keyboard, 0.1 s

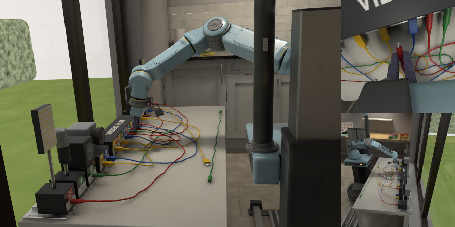R -160 386 1252, -21 98 4, 18 0 98, 10. Base. Camera 469, -2 26 97, 100 6 0

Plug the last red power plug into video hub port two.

> a5 f9 s17 x10
